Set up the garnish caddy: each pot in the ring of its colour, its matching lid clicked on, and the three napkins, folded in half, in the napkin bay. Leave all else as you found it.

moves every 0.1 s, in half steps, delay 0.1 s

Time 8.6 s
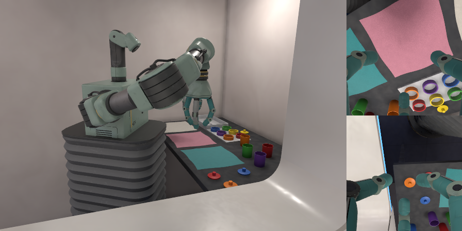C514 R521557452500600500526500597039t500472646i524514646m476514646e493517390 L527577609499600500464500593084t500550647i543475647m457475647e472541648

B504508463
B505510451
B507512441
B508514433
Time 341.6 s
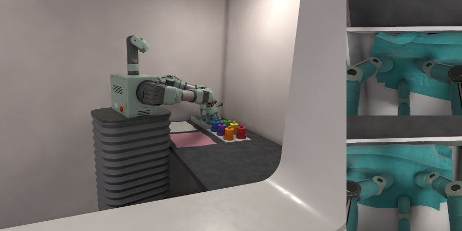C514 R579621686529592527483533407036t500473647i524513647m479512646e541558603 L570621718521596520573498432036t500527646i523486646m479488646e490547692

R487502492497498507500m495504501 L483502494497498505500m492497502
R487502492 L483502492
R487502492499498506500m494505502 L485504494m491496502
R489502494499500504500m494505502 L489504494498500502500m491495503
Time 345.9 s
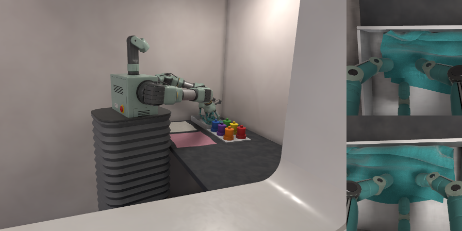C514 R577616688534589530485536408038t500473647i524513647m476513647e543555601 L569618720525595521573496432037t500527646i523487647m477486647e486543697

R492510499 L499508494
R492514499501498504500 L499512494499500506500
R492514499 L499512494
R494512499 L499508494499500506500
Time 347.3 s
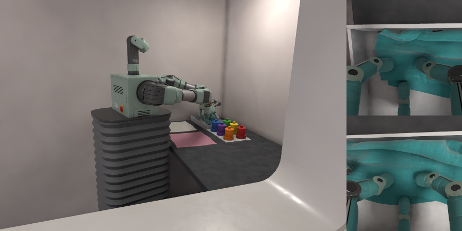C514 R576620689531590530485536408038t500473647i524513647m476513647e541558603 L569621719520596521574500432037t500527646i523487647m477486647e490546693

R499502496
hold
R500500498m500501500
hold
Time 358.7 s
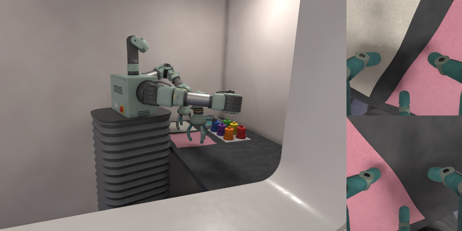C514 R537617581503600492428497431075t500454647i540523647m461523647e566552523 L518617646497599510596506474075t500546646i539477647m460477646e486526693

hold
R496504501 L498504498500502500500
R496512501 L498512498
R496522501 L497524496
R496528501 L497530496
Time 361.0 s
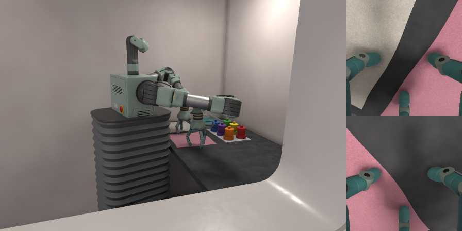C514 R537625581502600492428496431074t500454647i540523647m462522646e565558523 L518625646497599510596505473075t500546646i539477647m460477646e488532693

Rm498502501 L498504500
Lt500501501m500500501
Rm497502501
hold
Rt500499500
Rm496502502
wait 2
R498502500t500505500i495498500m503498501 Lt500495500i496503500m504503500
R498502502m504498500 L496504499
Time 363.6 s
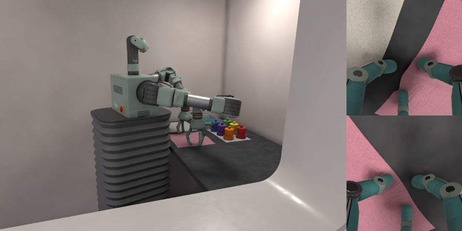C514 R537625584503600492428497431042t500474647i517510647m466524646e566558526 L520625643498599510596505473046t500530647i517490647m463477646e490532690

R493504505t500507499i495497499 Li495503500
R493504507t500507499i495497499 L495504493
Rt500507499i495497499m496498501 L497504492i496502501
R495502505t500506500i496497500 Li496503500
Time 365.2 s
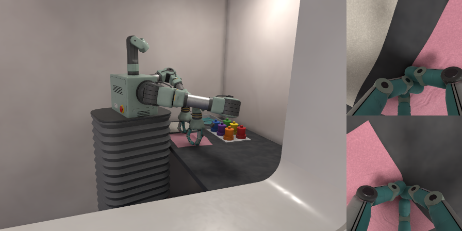C514 R536626585503600492428496431007t500496644i491503641m482510641e566559528 L519626641497599510596506473012t500508638i480511628m491495637e491533689

R496498501500500500500t500517490i490487490 L496500501t500513509i521488519m488493511
Rt500512493i500494501m506496498 L496498501t500507508m489495510
R496498501t500512493m506496498 L498496500t500500506m492496507
Rt500513493i501495500m507495497 Lt500492503m499500503
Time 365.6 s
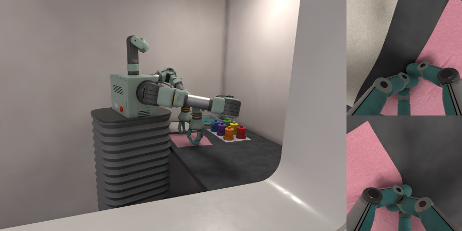C514 R536626585503600492428496431011t500504641i478493631m489508639e566559528 L519626641497599510596506473012t500513645i488506639m486492645e492533689

Rt500514493i501495499m509493496 Lt500488501
Ri501496498m510492495 Lm503502501
Rt500513492 Lm504504500
Rt500514491i501496499 Lm505505499
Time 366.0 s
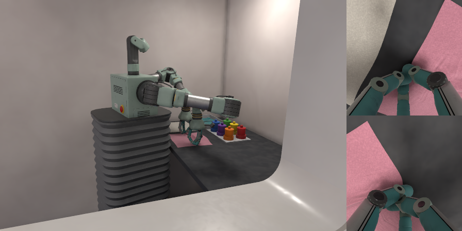C514 R536626585502600492428496431013t500506643i477492630m490508640e566559528 L520625641497599510596505472006t500506649i491499643m485489648e491533689

Rt500514490 Lm506506499
Lm507506499
Lm507506498
Lm508506498
L494506503m508507498
hold
L494504503m509507497
Lm509507497
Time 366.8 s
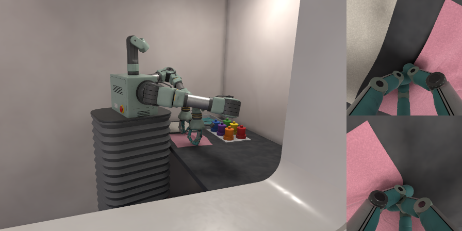C514 R536626585502600492428496431013t500507643i477493630m490509641e566559528 L520624641497599510596506473005t500507650i492500643m487491649e491533689

Lm510507497
R498496500
hold
Lm511508497
hold
L495504505
Lm512509496
Lt500486492i498505497m518512489
Lt500477487i489510489m528518480
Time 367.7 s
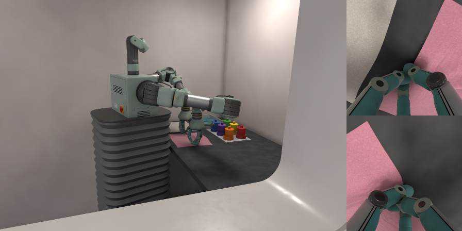C514 R536626585502600492428496431013t500507643i477493630m490509641e566559528 L520624641497599510596506473004t500508650i493500643m488491651e491532689

Lt500471481i483514481m535522471
L497504505t500472482i484513483m534522472
L498498500i493508492m523520478
Lt500479486i500504500m520522480
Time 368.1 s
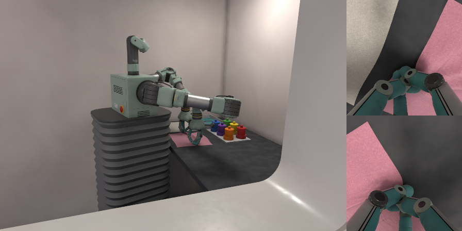C514 R536626585502600492428496431013t500507643i477493630m490509641e566559528 L519625641496599510596506473006t500500646i478509630m502490645e491533689

Li502503501m515521483
Lt500484488m505515492
Lt500486490i502500502m503514494
hold
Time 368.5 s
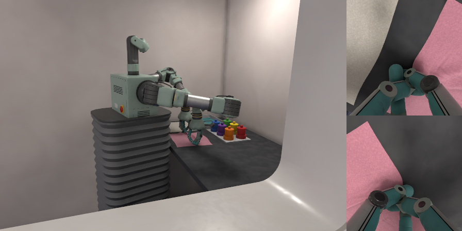C514 R536626585502600492428496431013t500507643i477493630m490509641e566559528 L519625641497599510596506473016t500494643i477513628m516497635e491533689

hold
Lt500510503i526485518m480501511
hold
Lt500496498i512493511m492507504
Lt500482490i498500500m506515492
Lt500475485i491505493m515518483
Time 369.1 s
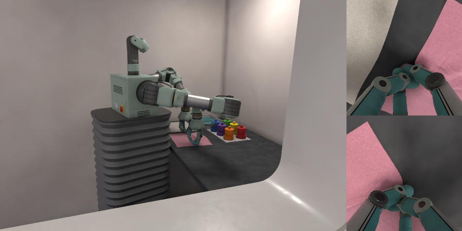C514 R536626585502600492428496431013t500507643i477493630m490509641e566559528 L519625641497599510596506473003t500503647i486508635m506494643e491533689

hold
Lm511518486
Lt500484489i500500501m504514493
Li501500501
Lt500508503i525486518m481501511
Lt500508502
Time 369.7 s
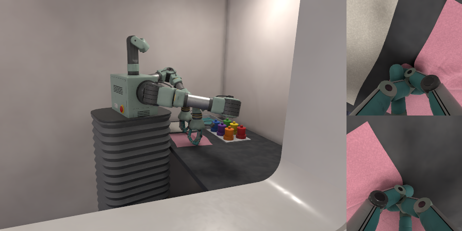C514 R536626585502600492428496431013t500507643i477493630m490509641e566559528 L519625641497599510596506473014t500496645i478512629m515497636e491533689

hold
Lt500496498i514491511m491506503
Lt500484493i502499503m505511494
Lt500477487i494504495m515517485
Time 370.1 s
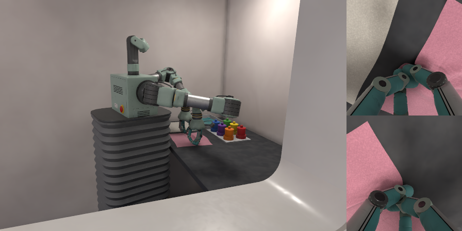C514 R536626585502600492428496431013t500507643i477493630m490509641e566559528 L519625641497599510596506473002t500505648i487507636m503494644e491533689

Lt500474483i491506491m518519481
hold
Lt500478485i497504496m512518485
Lt500483488i501501501m506515491
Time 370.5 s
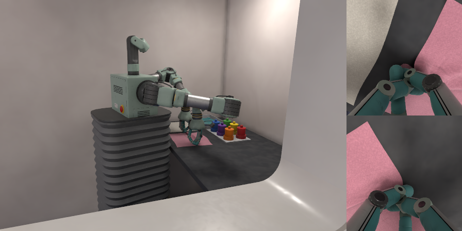C514 R536626585502600492428496431013t500507643i477493630m490509641e566559528 L520625641497599510596506473014t500496644i478512628m515497636e491533689

Li502500503m504514493
Lt500510503i526486518m481501511
Li525486518
Lt500508503m481501510
Lt500496498i513491511m492506503
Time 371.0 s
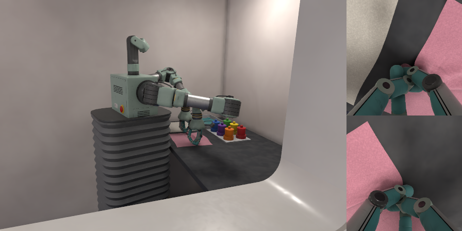C514 R536626585502600492428496431013t500507643i477493630m490509641e566559528 L519625641497599510596506473006t500502646i485510633m510495641e491533689

Lt500483492i499500502m507512492
Lt500476486i492505494m517518483
Lt500475484i490506492m518519481
Lm516519483
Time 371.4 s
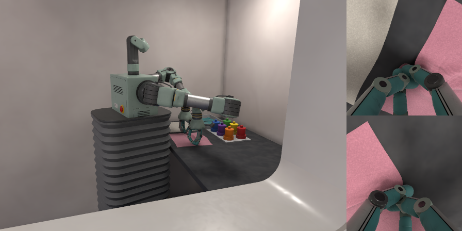C514 R536626585502600492428496431013t500507643i477493630m490509641e566559528 L520625641497599510596506473003t500503647i485507635m506494643e491533689

Li498502498m508517488
Lt500483488i501500501m505514492
Lt500507503i524486518m481501511
Lt500509503i526485518
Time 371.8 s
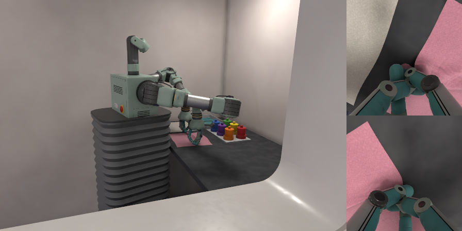C514 R536626585502600492428496431013t500507643i477493630m490509641e566559528 L519625641497599510596506473015t500495643i478513628m516497635e491533689

Lt500508503
hold
Lt500488496i505496507m500509498
Lt500481490i497502500m511514489
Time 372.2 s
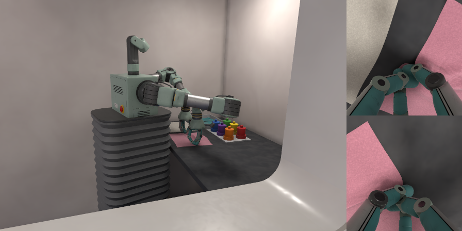C514 R536626585502600492428496431013t500507643i477493630m490509641e566559528 L519625641497599510596506473002t500505648i488507636m503494645e491533689

Lt500474484i489507492m519519480
Lt500475483
Lm515520483
Lt500481486i500503498m507517489
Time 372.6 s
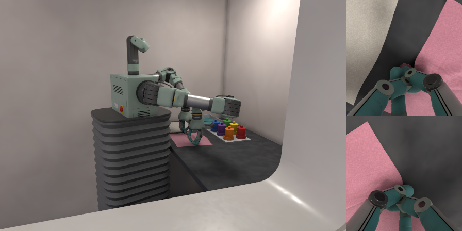C514 R536626585502600492428496431013t500507643i477493630m490509641e566559528 L519625641497599510596506473010t500498646i479510631m513495638e491533689

Lt500483488i501501500m505515492
Lt500509503i526486518m481501511
hold
hold
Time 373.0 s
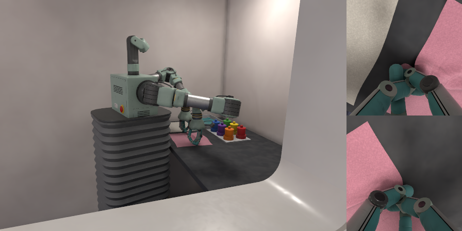C514 R536626585502600492428496431013t500507643i477493630m490509641e566559528 L519625641497599510596506473014t500495644i478512629m515497636e491533689

hold
Lt500487494i504497505m502510496
Lt500479489i495502498m512515488
Lt500474484i490506492m518519481
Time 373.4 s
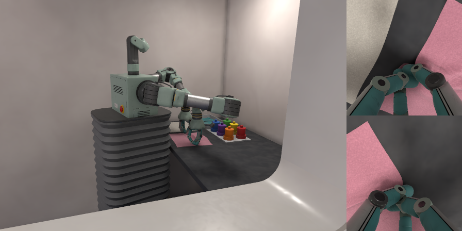C514 R536626585502600492428496431013t500507643i477493630m490509641e566559528 L519625641497599510596506473002t500505647i488507636m504494644e491533689

Li491506492
Lt500478485m513519484
Lt500483488i500501501m505515491
hold
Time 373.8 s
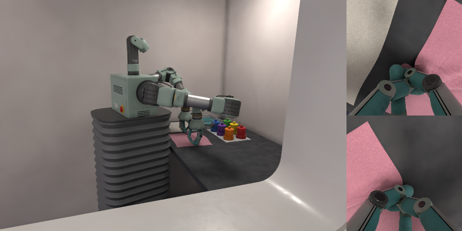C514 R536626585502600492428496431013t500507643i477493630m490509641e566559528 L520625641497599510596506473013t500496644i478512629m515497636e491533689

Lt500509503i526486518m481501511
hold
hold
hold
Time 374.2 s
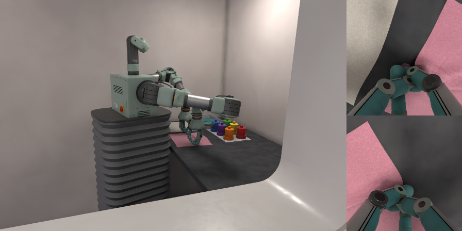C514 R536626585502600492428496431013t500507643i477493630m490509641e566559528 L519625641497599510596506473006t500502646i484511633m510495641e491533689

Lt500486494i503498505m503510496
Lt500478488i494503497m513516486
Lt500474484i489506492m519519481
Lm517519482
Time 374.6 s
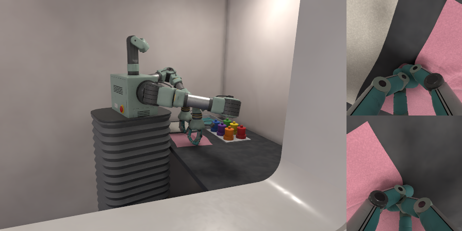C514 R536626585502600492428496431013t500507643i477493630m490509641e566559528 L520625641497599510596506473002t500503648i486507636m505494644e491533689

Li496504495m512519485
Lt500483488i501501500m505515491
hold
Lt500509503i526485518m481501511
hold
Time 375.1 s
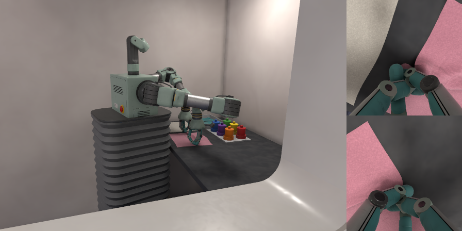C514 R536626585502600492428496431013t500507643i477493630m490509641e566559528 L519625641497599510596506473015t500495643i478513628m516497636e491533689

Lm481501510
hold
Lt500485493i502499504m504511494
Lt500477488i493504497m515517486
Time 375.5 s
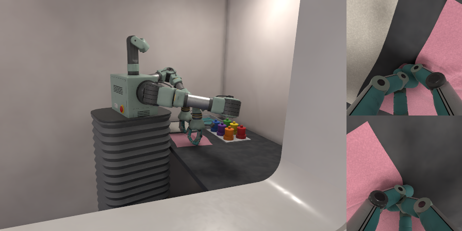C514 R536626585502600492428496431013t500507643i477493630m490509641e566559528 L519625641497599510596506473001t500506647i488507636m502493645e491533689

Lt500474484i489507492m519519480
Lm517519482
Li496504495
Lt500483487i501501500m506515491
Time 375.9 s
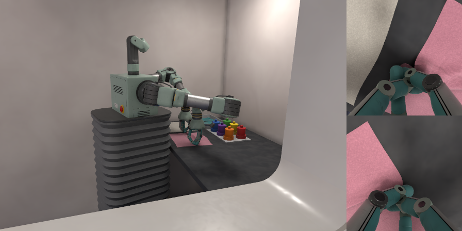C514 R536626585502600492428496431013t500507643i477493630m490509641e566559528 L520625641497599510596506473012t500497645i478511630m514496637e491533689

Lt500485489m504514493
Lt500509504i526485519m481501512
hold
Lt500508503m481501510
hold
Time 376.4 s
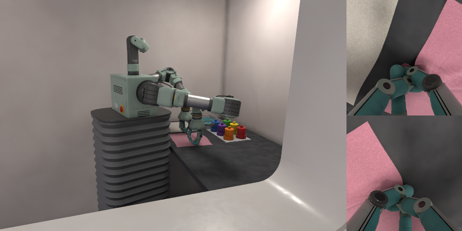C514 R536626585502600492428496431013t500507643i477493630m490509641e566559528 L519625641497599510596506473006t500502647i484510633m510495641e491533689

Lt500489495i506496506m500509497
Lt500480490i497502499m511515489
Lt500474484i490506491m519519480
Lm518519481
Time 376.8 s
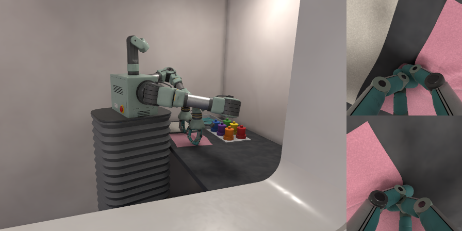C514 R536626585502600492428496431013t500507643i477493630m490509641e566559528 L520625641497599510596506473002t500504648i487507636m504494644e491533689

Li494505494m515519483
Li500502501m507516490
Lt500483488i501501502m505515492
Lt500508503i526486518m481501511
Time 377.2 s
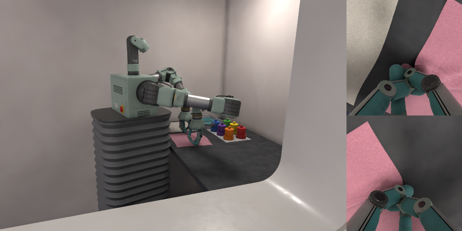C514 R536626585502600492428496431013t500507643i477493630m490509641e566559528 L519625641497599510596506473015t500495644i478512629m515497636e491533689

Lt500509503
hold
hold
Lt500488495i505496506m500509497
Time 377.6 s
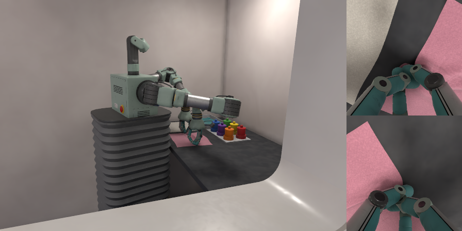C514 R536626585502600492428496431013t500507643i477493630m490509641e566559528 L519625641497599510596506473002t500505648i488508636m505494644e491533689

Lt500480490i497502500m511514489
Lt500474484i489506492m519519480
Lm518519481
Li494505493m515519483
